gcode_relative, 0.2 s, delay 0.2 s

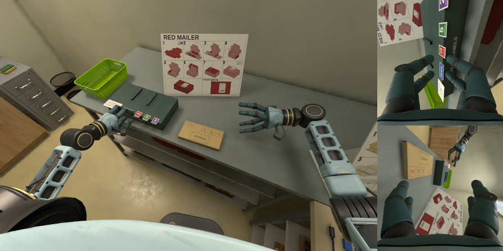R 520 -129 929, -1 96 -28, -8 27 96, 112, tips 18 -66 131, 19 66 131, -19 66 131, -19 -66 131. L 485 350 886, 86 -20 -47, -45 11 -88, 22, tips 18 19 131, 19 -19 131, -19 -20 131, -19 19 131. Base. Head 10 54. Camera 124 13 1395, 57 10 -81, 18 -98 0

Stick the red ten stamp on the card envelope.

T1 G91 G1 X-0.1 Y0.0 Z-0.5
T2 G91 G1 X11.9 Y-2.8 Z-11.5
